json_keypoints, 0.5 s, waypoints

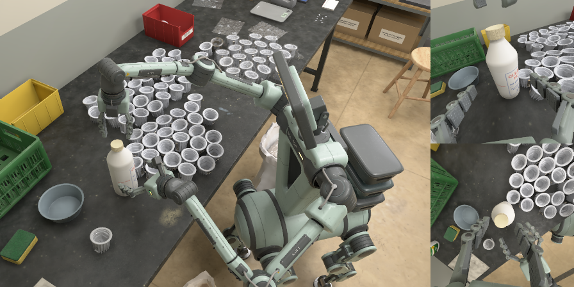R 684 -135 283, 8 -8 -99, -97 21 -10, 60. L 651 -64 147, 53 -73 -42, -81 -59 0, 113. Camera 633 747 1140, -20 -65 -73, -97 26 4
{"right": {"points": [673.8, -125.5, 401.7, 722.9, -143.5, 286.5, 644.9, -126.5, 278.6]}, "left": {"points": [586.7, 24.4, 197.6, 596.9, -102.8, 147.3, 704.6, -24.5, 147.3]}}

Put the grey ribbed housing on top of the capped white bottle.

{"right": {"points": [555.2, -147.3, 397.5, 626.5, -158.0, 293.5, 550.9, -177.2, 274.6]}, "left": {"points": [606.3, 121.6, 184.8, 663.2, 19.5, 120.6, 721.8, 119.6, 118.3]}}
